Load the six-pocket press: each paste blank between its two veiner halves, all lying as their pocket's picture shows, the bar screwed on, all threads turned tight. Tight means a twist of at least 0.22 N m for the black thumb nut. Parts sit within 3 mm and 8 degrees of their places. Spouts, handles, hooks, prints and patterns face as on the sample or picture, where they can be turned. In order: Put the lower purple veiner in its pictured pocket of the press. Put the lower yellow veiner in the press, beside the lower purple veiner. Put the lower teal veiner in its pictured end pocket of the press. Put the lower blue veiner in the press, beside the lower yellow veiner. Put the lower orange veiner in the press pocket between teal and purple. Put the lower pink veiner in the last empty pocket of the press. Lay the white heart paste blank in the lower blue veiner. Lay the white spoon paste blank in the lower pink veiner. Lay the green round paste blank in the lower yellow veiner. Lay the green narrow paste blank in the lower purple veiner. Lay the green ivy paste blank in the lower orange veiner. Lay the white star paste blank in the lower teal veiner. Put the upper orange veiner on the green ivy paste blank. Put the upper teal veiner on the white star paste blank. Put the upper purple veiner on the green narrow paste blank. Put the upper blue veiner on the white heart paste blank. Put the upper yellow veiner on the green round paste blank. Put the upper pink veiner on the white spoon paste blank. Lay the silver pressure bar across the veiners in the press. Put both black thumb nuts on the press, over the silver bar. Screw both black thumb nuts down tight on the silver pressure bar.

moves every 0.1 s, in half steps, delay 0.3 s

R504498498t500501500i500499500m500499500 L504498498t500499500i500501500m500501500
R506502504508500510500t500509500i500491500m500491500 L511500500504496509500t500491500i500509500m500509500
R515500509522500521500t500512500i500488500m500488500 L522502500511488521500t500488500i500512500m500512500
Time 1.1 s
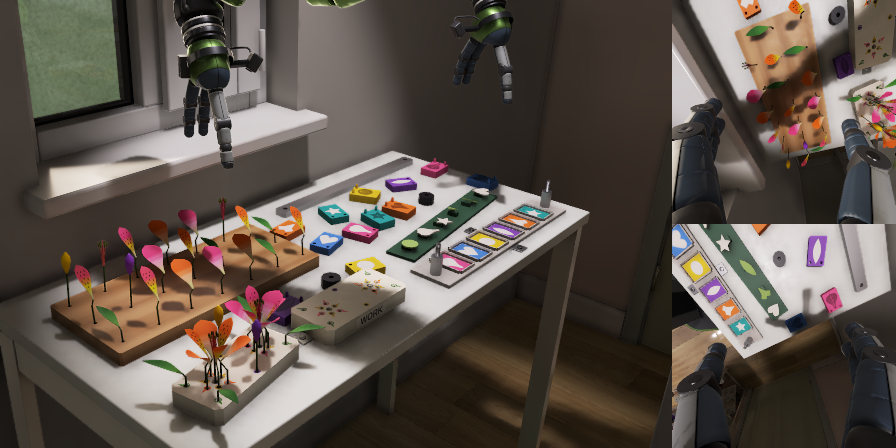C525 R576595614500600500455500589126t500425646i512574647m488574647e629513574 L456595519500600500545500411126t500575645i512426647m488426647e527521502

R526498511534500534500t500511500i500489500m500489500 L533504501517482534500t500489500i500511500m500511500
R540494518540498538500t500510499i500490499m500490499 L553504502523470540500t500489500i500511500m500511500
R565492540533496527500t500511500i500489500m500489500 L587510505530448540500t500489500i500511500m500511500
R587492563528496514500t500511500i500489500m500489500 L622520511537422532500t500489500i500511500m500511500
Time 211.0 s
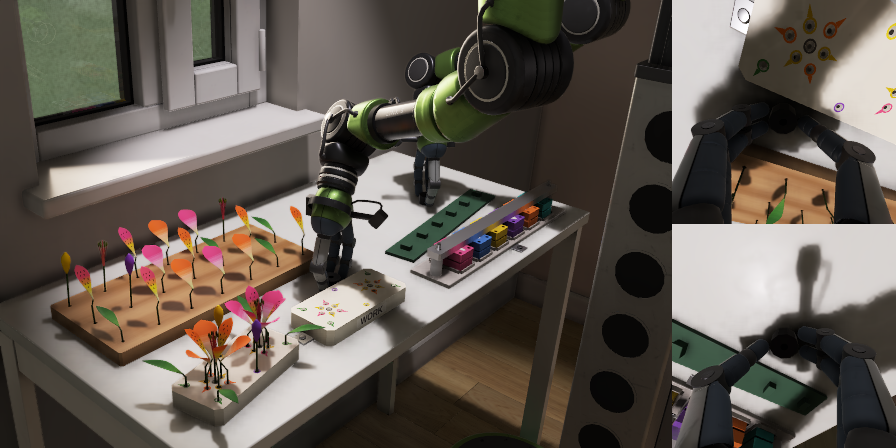C525 R551648602500600500491500600032t500475645i512523646m488524646e607550571 L503648514500600500462500407030t500523645i512476647m488476647e554551468

Rt500512496i500490497m500492498 Lt500493498i500507498m500506498
Rt500515494i500487495m500489496 Lt500486495i500513496m500511497
Rt500511496i500490497m500491497 Lt500484494i500514495m500512496
R501496497t500511496i500489496m500491497 L501496497t500486495i500513496
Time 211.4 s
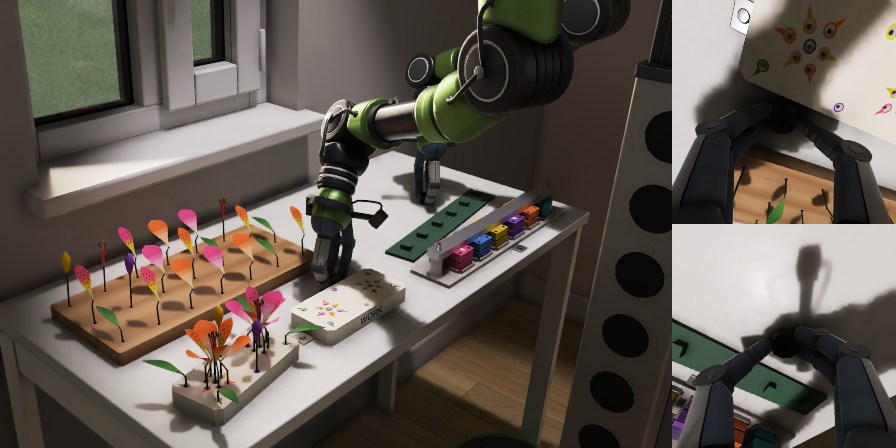C525 R551648602500600500491500600025t500478645i512520647m488520646e607550571 L503648514500600500462500407024t500521645i512479646m488480646e554551468

R501482497t500512496i500488496m500490497 L501482497t500488496i500512496m500510497
R502464499500498500500 L502464499500498500500t500489496m500509497
R503440503500486500500t500511496 L504442505500486500500t500490497i500511497m500508498
R509428507501470502500i500489496m500491497 L505422513502468499500i500510497
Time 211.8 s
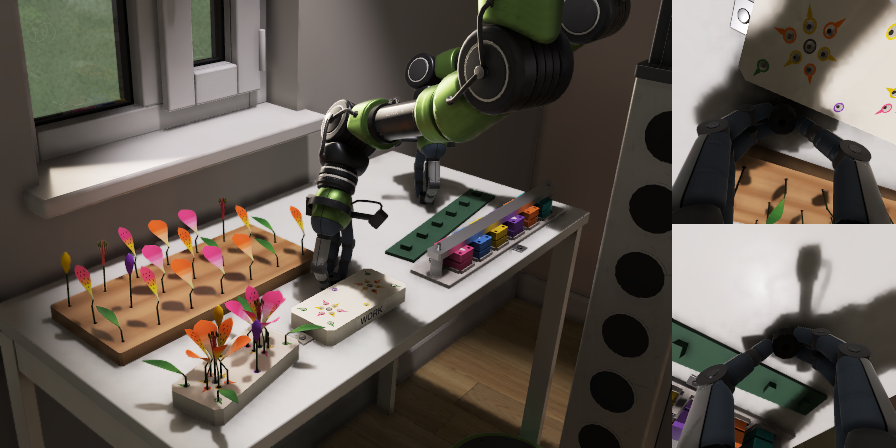C525 R551648602500600500491500600021t500481644i512519646m488519646e607550571 L503648514500600500462500407021t500519644i512480646m488482646e554551468

R517436515506442504500 L509406527510438502500t500491497m500507498
R525456522510414509500t500512495i500487495m500490496 L514402538518408507500
R529474527517392510500t500514495i500486495m500488496 L519426546527386508500t500489496m500508497
R534482529519380509500t500513495i500487495m500489496 L521456550531372506500i500511496m500509497
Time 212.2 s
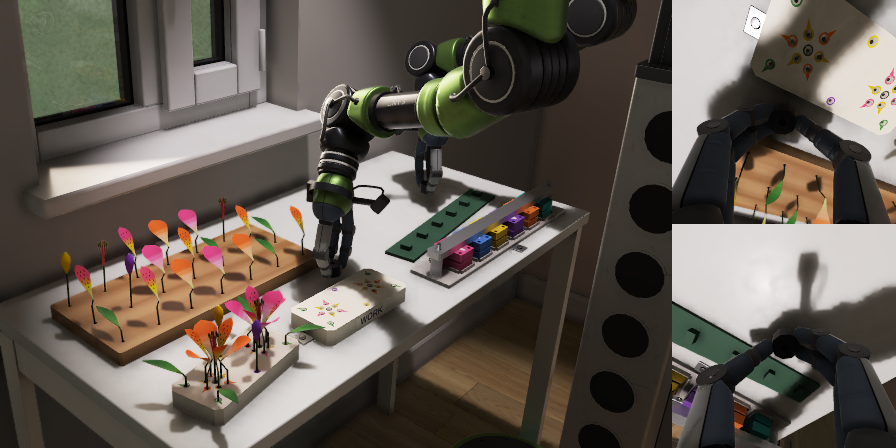C525 R551640602500600500485500599021t500481644i512519646m488519646e610551569 L503640514500600500468500405021t500520645i512480646m488482646e555551466

R533484532517374504500t500512496i500488496m500490497 L522482552529366501500t500488496i500512496
R534484534511372495500t500514494i500486495m500488496 L521494554523364493500
R532484534500370485500t500517493i500484494m500487495 L520496557510362483500t500489496
R530486535492370475500t500518493m500486495 L518498558499362472500
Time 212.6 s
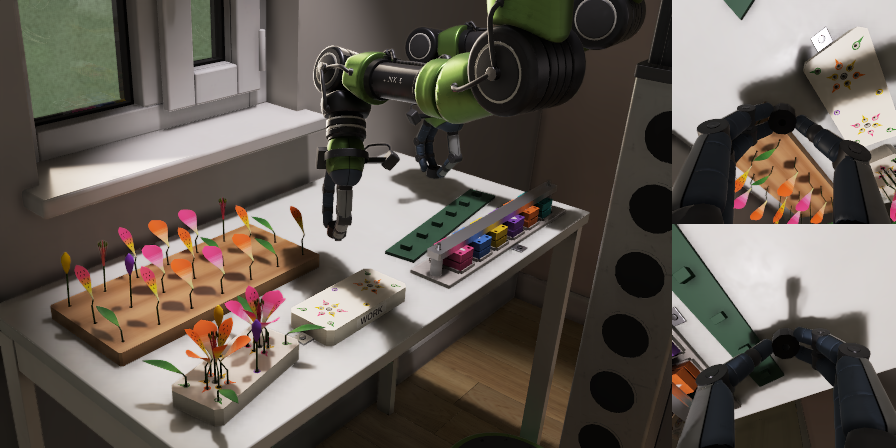C525 R555634606493600506438491578021t500481644i512519646m488519646e613551566 L505628521492599511522513403021t500519644i512480646m488482646e556551465

R530486535494370476500 L517498560489362468500
R532486534497370484500i500483494 L517498560484362468500
R536486533501370491500t500517493 L519496559487362475500
R536484533501370497500 L521496556495360483500
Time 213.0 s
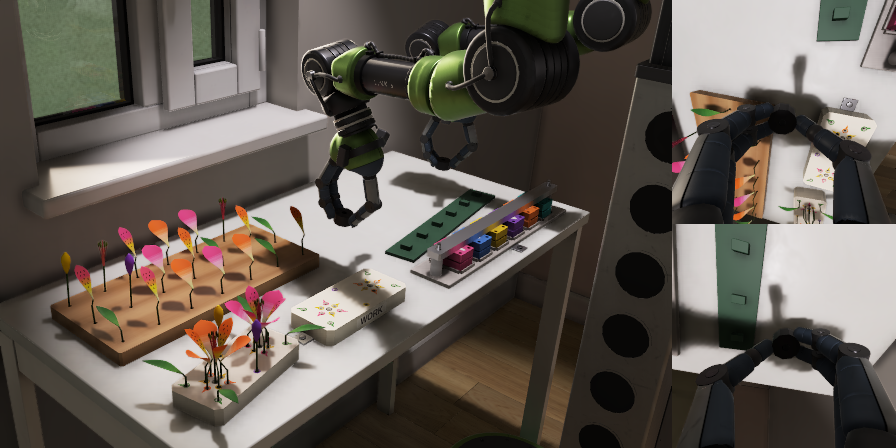C525 R560632612493600503402493518021t500481644i512519646m488519646e614551565 L508627530488599512583516446021t500519644i512480646m488482646e554551469

R537482532502370499500 L523496555499360492500
R537482532502370499500 L523496555501360497500
R536484533502370499500 L521498556502360499500
R534486534502372499500 L520498557502362499500
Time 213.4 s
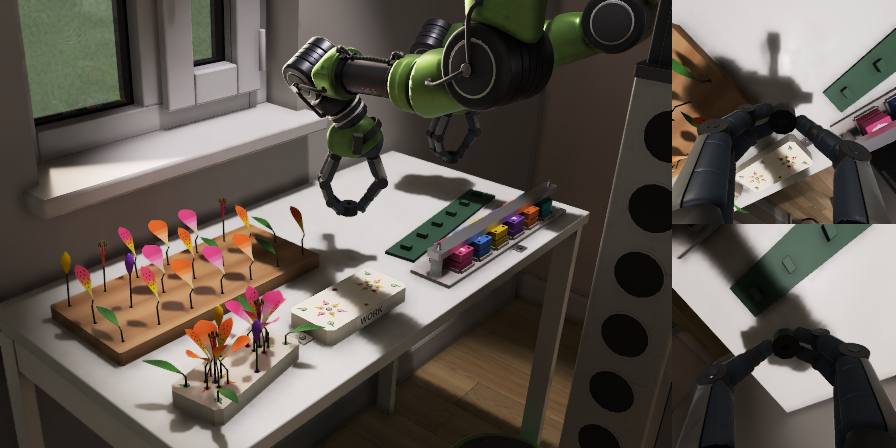C525 R565630618499600499414499450021t500481644i512518646m488519646e619552561 L511627540498600500598502518021t500519644i512480646m488482646e550552474

R528486531503380501500 L516498554504370500500
R527488528503394501500 L514498548504386500500
R520488522503420503500 L511496537505414502500
R515492515503446503500 L509496527503442503500
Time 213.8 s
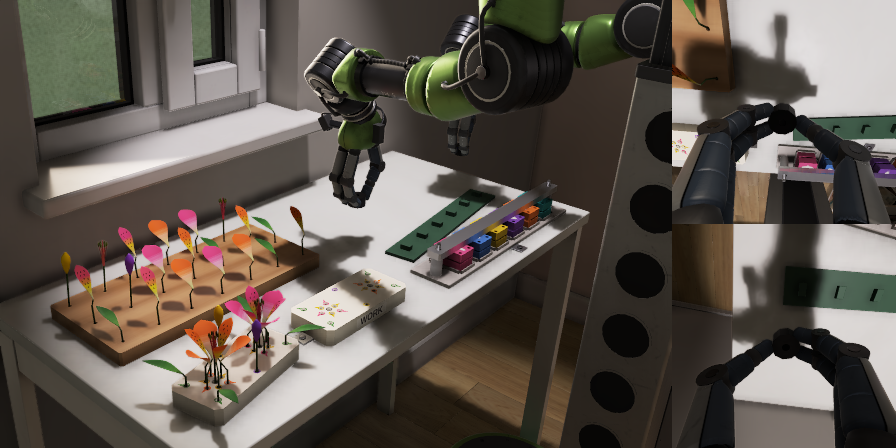C525 R570628623500600498468498405021t500481644i512518646m488519646e629551553 L514627549500600498558501581021t500519644i512480646m488482646e554551468

R508494510503470501500 L508498514503468501500t500491497i500510497m500507498
Lt500493498i500508498m500506498
hold
hold
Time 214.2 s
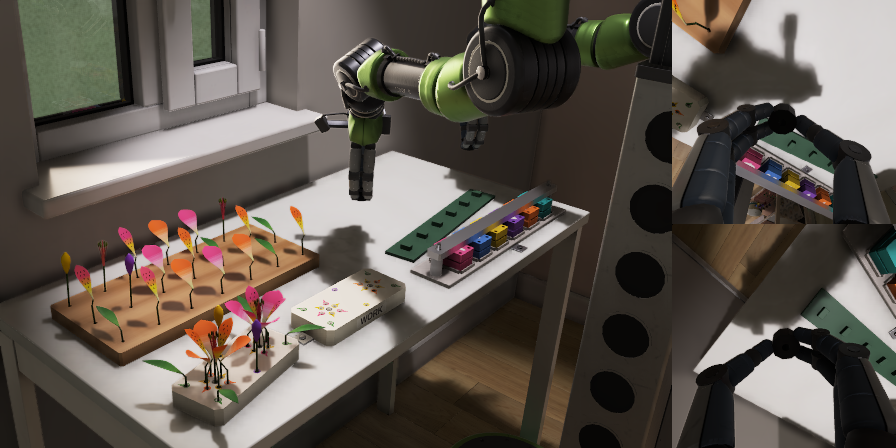C525 R574626627500600499517499401021t500481644i512518646m488519646e632550547 L516626556501600500509500600021t500519644i512480646m488482646e554551464

hold
L499498498
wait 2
Rt500516494
hold
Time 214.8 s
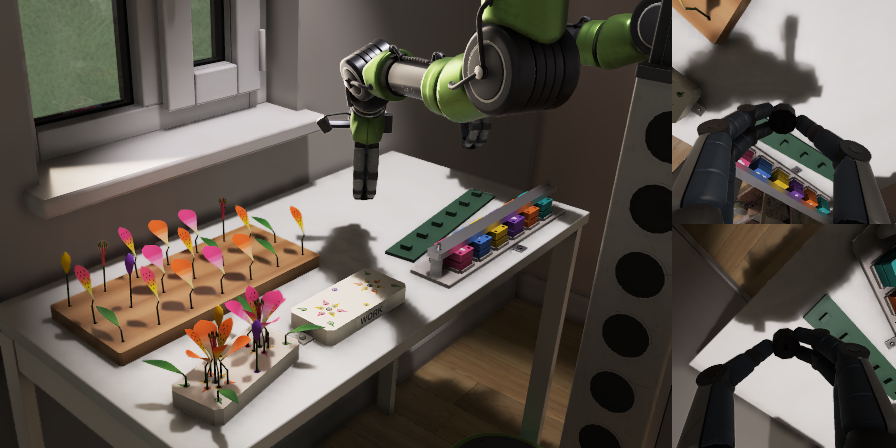C525 R574626627500600500523500403021t500481644i512518646m488519646e632550546 L516626556501600500502500600022t500520645i512480647m488482646e554551464

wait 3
R501498497
hold
Lt500493498m500505498
hold
hold
R501494497 L502494499
R501480497e502482499 L502482499e499482498
R501462497e502464499 L501462497e501464497
